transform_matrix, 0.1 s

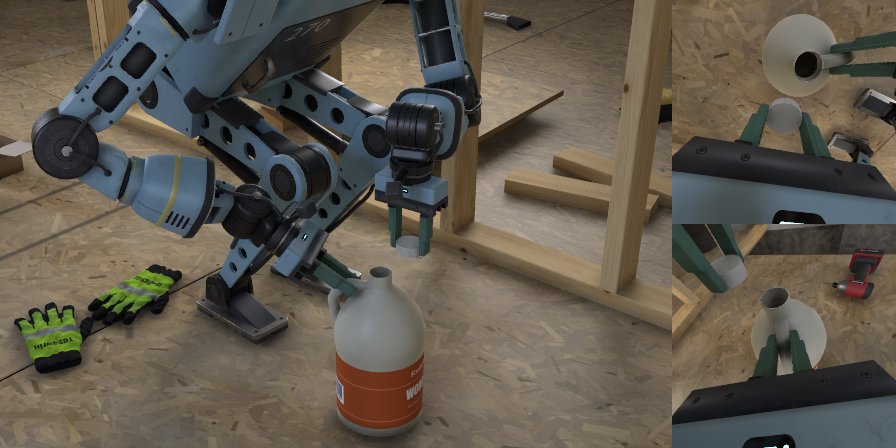R 363 -184 256, 74 38 -56, 46 -89 0, 18. L 418 -95 316, 0 0 -100, -99 -11 0, 44. Camera 1279 -1221 1081, -60 66 -46, 74 67 -2
right matrix: 0.491 0.462 0.738 0.363 0.259 -0.887 0.383 -0.184 0.832 0.003 -0.555 0.256; gripper: 0.018
left matrix: 0.110 -0.994 -0.001 0.418 -0.994 -0.110 0.002 -0.095 -0.002 0.000 -1.000 0.316; gripper: 0.044

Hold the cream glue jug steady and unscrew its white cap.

right matrix: 0.497 0.448 0.743 0.361 0.252 -0.894 0.370 -0.190 0.830 0.003 -0.557 0.270; gripper: 0.000
left matrix: 0.297 -0.955 0.000 0.427 -0.955 -0.297 0.012 -0.038 -0.012 -0.004 -1.000 0.306; gripper: 0.034
